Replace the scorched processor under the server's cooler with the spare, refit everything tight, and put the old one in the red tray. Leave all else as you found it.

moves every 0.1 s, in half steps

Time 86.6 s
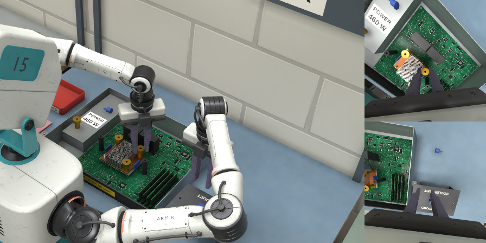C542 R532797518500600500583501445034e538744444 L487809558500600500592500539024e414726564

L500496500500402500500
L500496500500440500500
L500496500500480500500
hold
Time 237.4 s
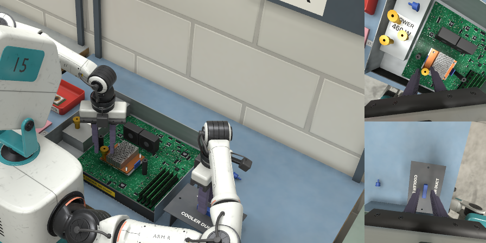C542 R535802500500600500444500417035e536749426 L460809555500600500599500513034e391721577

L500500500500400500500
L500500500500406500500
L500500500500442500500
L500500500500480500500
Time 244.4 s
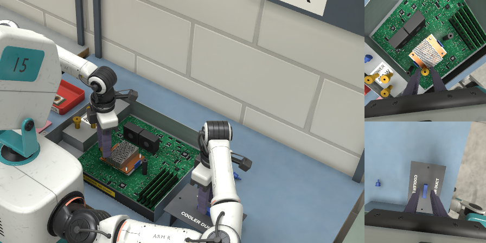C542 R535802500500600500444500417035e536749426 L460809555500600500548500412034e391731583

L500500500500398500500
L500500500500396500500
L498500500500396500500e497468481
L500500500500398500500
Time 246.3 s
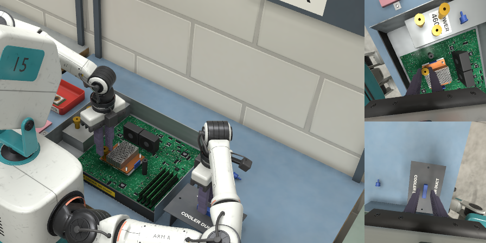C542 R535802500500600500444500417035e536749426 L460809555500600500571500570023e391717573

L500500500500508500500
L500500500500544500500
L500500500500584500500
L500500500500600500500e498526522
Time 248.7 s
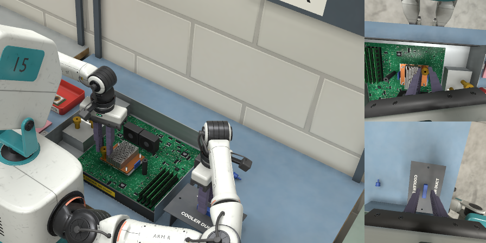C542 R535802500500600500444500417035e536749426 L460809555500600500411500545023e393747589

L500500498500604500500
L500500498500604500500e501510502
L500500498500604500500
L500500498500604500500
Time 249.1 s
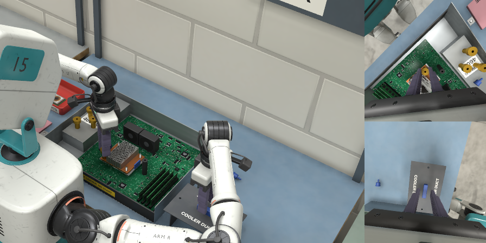C542 R535802500500600500444500417035e536749426 L460809555500600500471500596023e394750590

L500500500500596500500
L498500500500558500500
L500500500500520500500
hold
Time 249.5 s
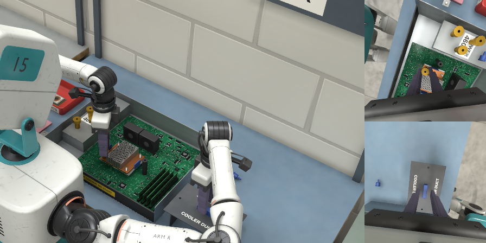C542 R535802500500600500444500417035e536749426 L460809555500600500507500600023e394752590

hold
L500500500500500500511
hold
hold
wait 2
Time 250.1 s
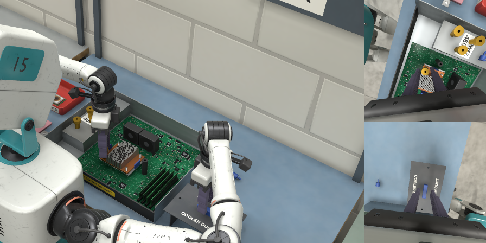C542 R535802500500600500444500417035e536749426 L460809555500600500507500600034e394752590

hold
L500500500500492500500
L500500500500456500500
L500500500500416500500
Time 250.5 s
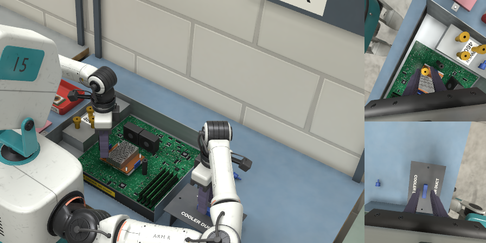C542 R535802500500600500444500417035e536749426 L460809555500600500483500599034e394752590

L500500500500400500500e497482497
L500500500500398500500
L500498500500396500500
L500500500500396500500
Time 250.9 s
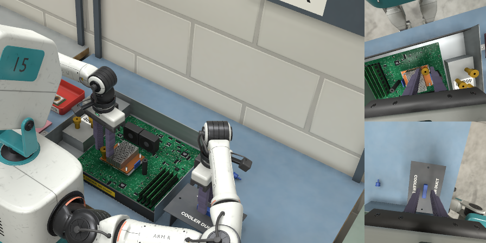C542 R535802500500600500444500417035e536749426 L460809555500600500418500557034e394748589

L500500500500398500500e495480497
L500500500500398500500
L500500500500396498500
L498500500500398498500
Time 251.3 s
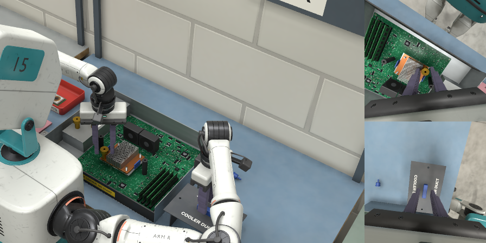C542 R535802500500600500444500417035e536749426 L460810555500600500402500481034e393744589

L500498500500398500500e495478495
L500500500498396500500
L500500500498396500500
L500500500500398500500e496476491
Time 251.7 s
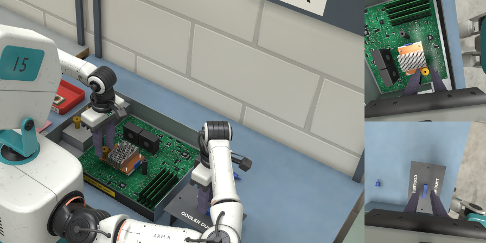C542 R535802500500600500444500417035e536749426 L460809555500600500444500417034e392740587

L500500498500398500500
L500500500500398500500
L500500500500398500500
L500500500500396500500
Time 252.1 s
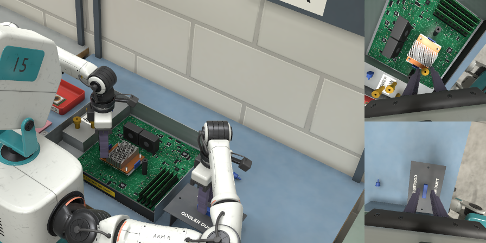C542 R535802500500600500444500417035e536749426 L460809555500600500520500402034e392735585

L500500500500396500500e497470487
L500500500500398500500
L500500500500398500500
L500500500500398500500
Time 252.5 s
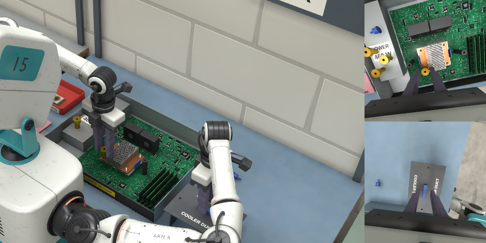C542 R535802500500600500444500417035e536748426 L460809555500600500584500445034e391729582

L500498500500398500500
L500500500500396500500e500468477
L500500500500396500500
L500498500500398500500
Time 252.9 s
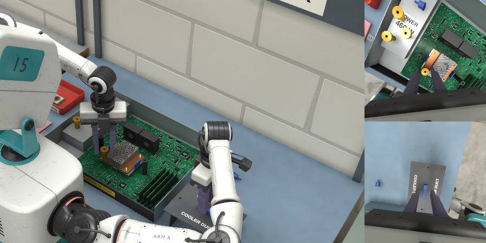C542 R535802500500600500444500417035e536749426 L460809555500600500598500522034e391723578

L500500500500398500500
L500500500500404500500
L500500500500442500500
L500500500500482500500
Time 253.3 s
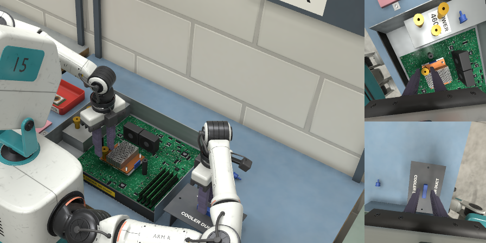C542 R535802500500600500444500417035e536749426 L460809555500600500571500570034e391717573

hold
L500500500500500500500
hold
L500500500500500500466
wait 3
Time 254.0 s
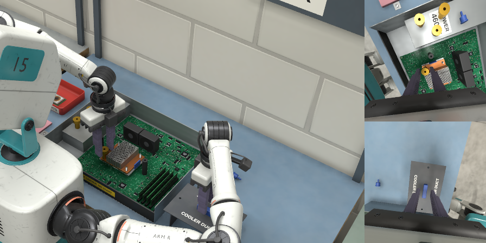C542 R535802500500600500444500417035e536749426 L460809555500600500571500570024e391717573

hold
hold
L500500500500508500500
L500500500500544500500
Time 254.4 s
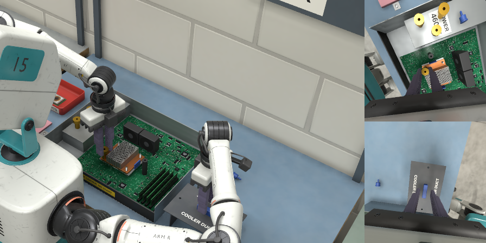C542 R535802500500600500444500417035e536749426 L460809555500600500573500569023e391718574

L500500500500584500500
L500500500500600500500
L500500500500602500500
L500500500500602500500
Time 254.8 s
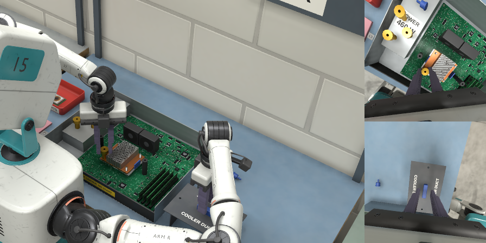C542 R535802500500600500444500417035e536749426 L460809555500600500600500505023e391724579

L500500500500602500500e500524516
L500500500500604500500
L500500500500604500500
L500500500500602500500
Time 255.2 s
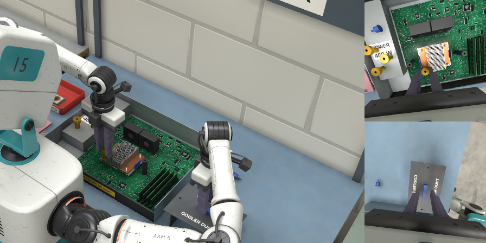C542 R535802500500600500444500417035e536749426 L460809555500600500573500432023e391730583

L500500500500602500500
L500500500500604500500
L500500500500604500500e504518507
L500500500500602500500
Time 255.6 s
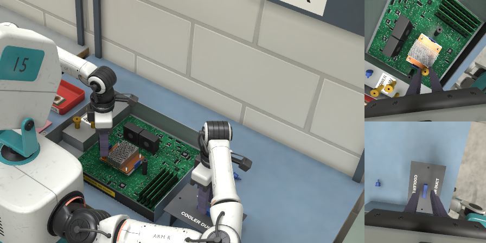C542 R535802500500600500444500417035e536749426 L460809555500600500503500400023e392736586

L500500500500602500500
L500500500500604500500
L500500498500604500500
L500500498500602500500
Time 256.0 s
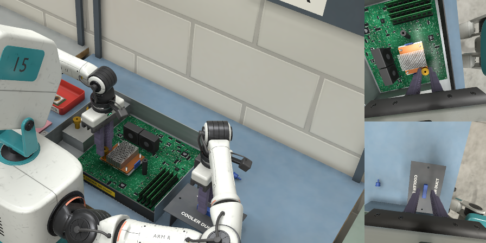C542 R535802500500600500444500417035e536749426 L460809555500600500431500428023e392741588

L500500498500602500500e503516505
L500500498500604500500
L500500498500604500500
L500500498500604500500
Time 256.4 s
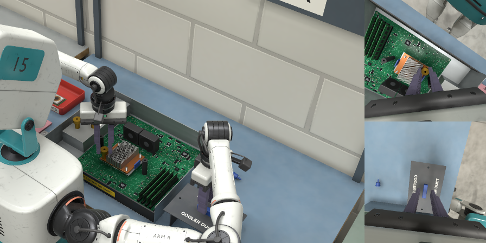C542 R535802500500600500444500417035e536749426 L460809555500600500400500498023e393745589

L500500498500604500500e501514504
L500500498500602500500
L500502498500602500500
L500502498500604500500
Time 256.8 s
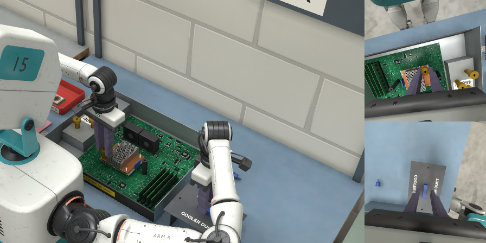C542 R535802500500600500444500417035e536749426 L460810555500600500428500570023e394749590

L500502500500604500500
L500502500500604500500e500510502
L500502500500596500500
L500502500500558500500
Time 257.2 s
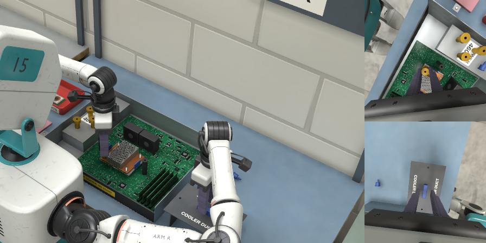C542 R535802500500600500444500417035e535749426 L460810555500600500498500600023e394752590

L500502500500520500500
hold
hold
L500500500500500500511
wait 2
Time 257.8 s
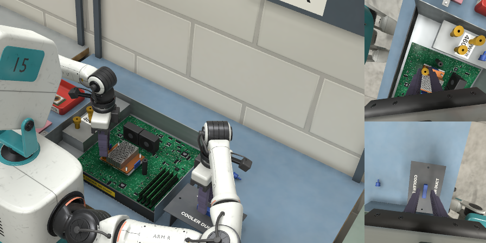C542 R535802500500600500444500417035e536749426 L460810555500600500507500600023e394752590

hold
hold
hold
L500500500500492500500
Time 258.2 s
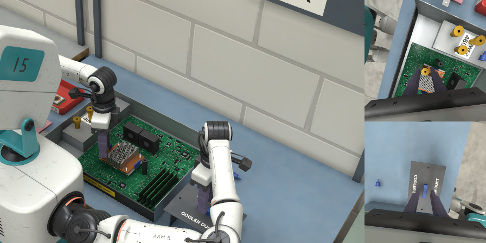C542 R535802500500600500444500417035e536749426 L460810555500600500507500600034e394752590

L500500500500456500500
L500500500500416500500
L500500500500400500500
L500500500500398500500
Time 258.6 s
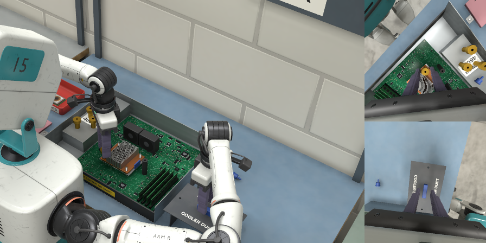C542 R535802500500600500444500417035e536749426 L460810555500600500455500590034e394751590

L500500500500396500500e497482497
L500500500500396500500
L500500500500398500500
L500500500500398498500e492482498
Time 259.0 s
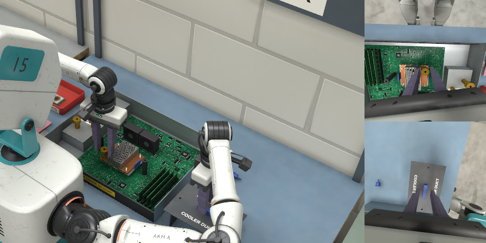C542 R535802500500600500444500417035e536749426 L460810555499600500405499531034e394747589

L500500500500396498500
L500498500498396500500
L500500500498398500500e495478495
L500500500500398500500
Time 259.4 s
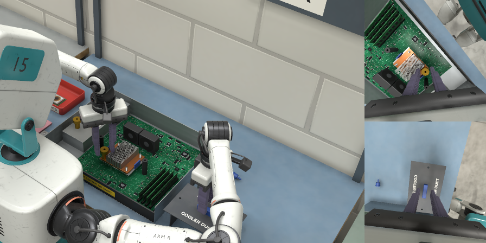C542 R535802500500600500444500417035e536749426 L460810555500600500411500454034e393742588

L499500498500398500500
L500500500500396500500
L500500500500396500500
L500500500500398500500e497474489
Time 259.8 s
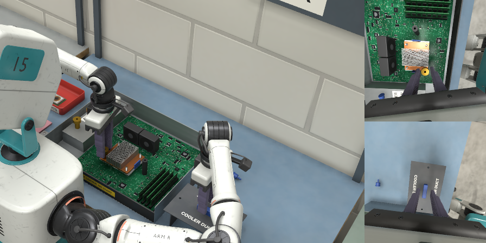C542 R535802500500600500444500417035e536749426 L460810555500600500471500404034e392738587

L500500500500398500500
L500500500500398500500
L500500500500398500500
L500500500500396500500
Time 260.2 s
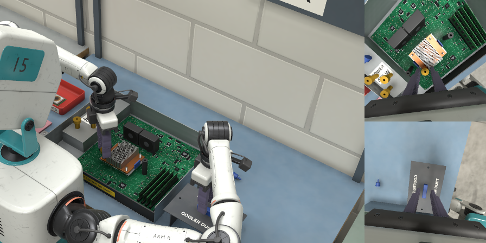C542 R535802500500600500444500417035e536749426 L460810555499600500547500412034e392733584

L500500500500396498500e498470485
L500500500500398500500
L500498500500398500500
L500500500500396500500
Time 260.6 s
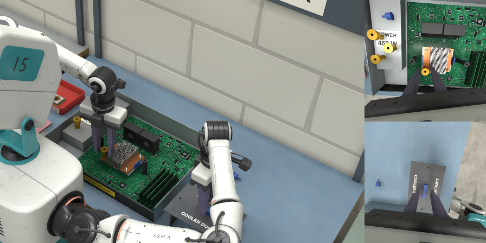C542 R535802500500600500444500417035e536749426 L460810555500600500596500472034e391727581

L500500500500396500500
L500500500500398500500e501468473
L500500500500398500500
L500498500500404500500
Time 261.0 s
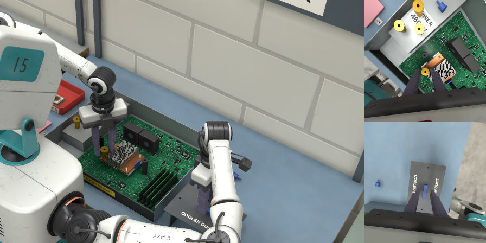C542 R535802500500600500444500417035e536749426 L460810555500600500587500549034e391720576

L500498500500442500500
L500500500500480500500
hold
hold
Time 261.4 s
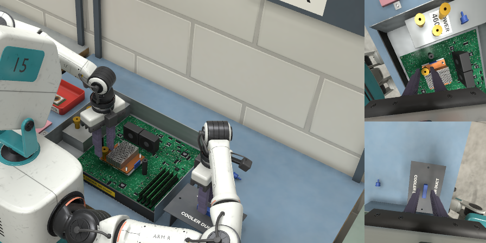C542 R535802500500600500444500417035e535749427 L460810555500600500571500571034e391718574

L500500500500502500466
hold
hold
hold
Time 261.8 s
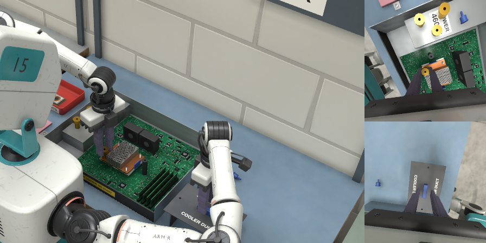C542 R535802500500600500444500417035e536749426 L460810555500600500571500570023e391718574

L500500500500508500500
L500500500500544500500
L500500500500584500500
L500500500500600500500
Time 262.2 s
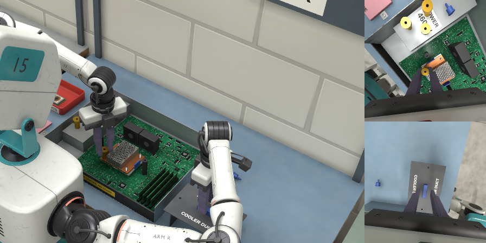C542 R535802500500600500444500417035e536749426 L460810555500600500590500543023e391721576

L500500500500602500500
L500500500500602500500
L500500500500604500500
L500500500500604500500e502524515
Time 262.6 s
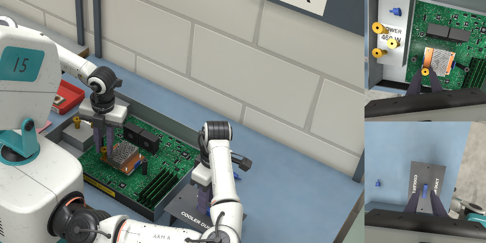C542 R535802500500600500444500417035e536749426 L460810555500600500594500465023e391728582

L500500500500602500500
L500500500500602500500
L500500500500604500500
L500500500500604500500
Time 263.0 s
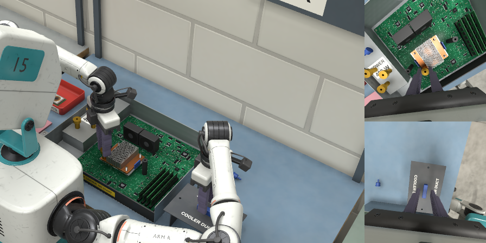C542 R535802500500600500444500417035e536749426 L460810555500600500541500409023e391734585

L500500500500604500500
L500500500500604500500e504518507
L500500500500602500500
L500500500500602500500
